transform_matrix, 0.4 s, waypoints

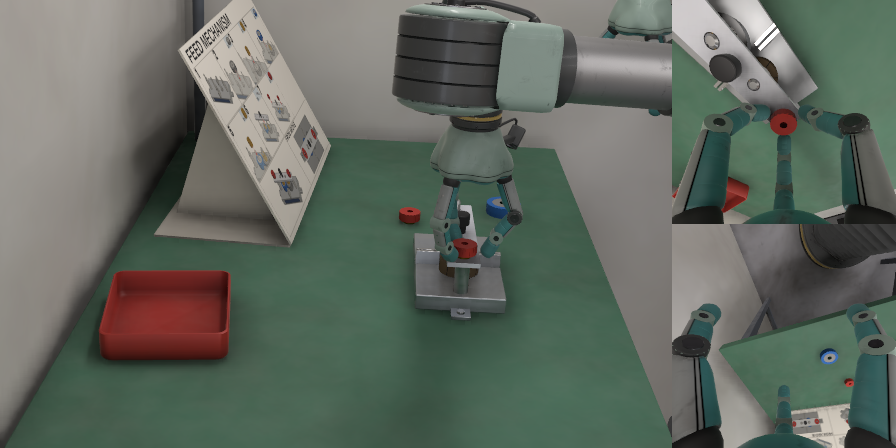R 501 -145 174, 0 0 -100, 0 100 0, 142, tips 0 -82 147, 71 41 147, -71 41 147. L 385 319 84, 0 0 -100, -78 -63 0, 37, tips 0 27 146, 23 -13 147, -23 -13 146. Base. Camera -421 1199 605, 70 -59 -39, -63 -77 3
right matrix: -1.000 0.000 -0.002 0.501 0.000 1.000 -0.001 -0.145 0.002 -0.001 -1.000 0.174; gripper: 0.142; thumb: 0.000 -0.082 0.147; index: 0.071 0.041 0.147; middle: -0.071 0.041 0.147
left matrix: 0.626 -0.780 -0.003 0.385 -0.780 -0.626 0.002 0.319 -0.003 0.001 -1.000 0.084; gripper: 0.037; thumb: 0.000 0.027 0.146; index: 0.023 -0.013 0.147; middle: -0.023 -0.013 0.146
base: 0.000 0.000 0.000

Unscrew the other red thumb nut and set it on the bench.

right matrix: -1.000 0.000 -0.001 0.501 0.000 1.000 0.000 -0.145 0.001 0.000 -1.000 0.174
left matrix: -0.201 -0.980 -0.002 0.386 -0.980 0.201 0.001 0.319 -0.001 0.002 -1.000 0.084; gripper: 0.013; thumb: 0.000 0.019 0.146; index: 0.016 -0.009 0.147; middle: -0.017 -0.010 0.146
